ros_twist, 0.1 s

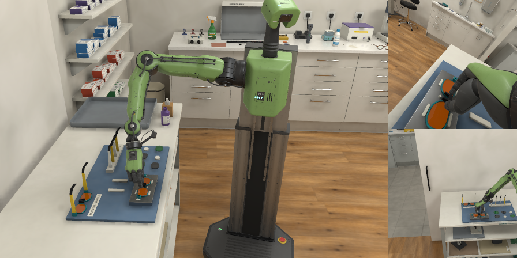R 444 -440 58, 0 14 -99, 98 20 3, 8, tips 15 30 125, 15 63 126, 7 42 70, -10 41 63. Base. Camera 1526 35 915, -86 -21 -46, -24 97 1

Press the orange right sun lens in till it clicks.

twist: {linear: {x: 0.000, y: 0.000, z: 0.000}, angular: {x: 0.00, y: 0.00, z: 0.00}}
gripper: {position: 0.007}
thumb: {thumb_x: 0.000, thumb_y: 0.000, thumb_z: 0.000}
index: {index_x: 0.000, index_y: 0.000, index_z: 0.000}
middle: {middle_x: 0.001, middle_y: 0.000, middle_z: 0.016}
ring: {ring_x: 0.000, ring_y: -0.001, ring_z: 0.011}
cmd_vel: {linear: {x: 0.000, y: 0.000}, angular: {z: 0.00}}
